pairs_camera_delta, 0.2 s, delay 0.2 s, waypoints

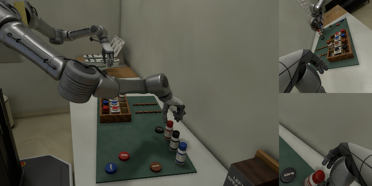R 156 128 932, -7 90 43, 93 -9 36, 46, tips 13 20 134, 26 82 135, 6 82 135, -11 44 72. L -241 -219 1411, -8 90 43, -63 -38 68, 60, tips 12 -13 134, 26 -89 136, 7 -89 135, -11 -44 71. Base. Camera 636, 7 -90 -43

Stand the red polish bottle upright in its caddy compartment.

R: position x=-1 y=+18 z=+9 rotation rx=-0.1 ry=+0.3 rz=+0.2 grip=-13 thumb thumb_x=+1 thumb_y=+7 thumb_z=+0 index index_x=+0 index_y=-7 index_z=+0 middle middle_x=+0 middle_y=-8 middle_z=+0 ring ring_x=+0 ring_y=+0 ring_z=+0 | L: position x=+0 y=+0 z=+0 rotation rx=+0.1 ry=-0.6 rz=-0.2 grip=+1 thumb thumb_x=+0 thumb_y=+0 thumb_z=+0 index index_x=+0 index_y=+0 index_z=+0 middle middle_x=+0 middle_y=+0 middle_z=+0 ring ring_x=+0 ring_y=+0 ring_z=+0 | base forward=+0 left=+1 turn_left=+0.0
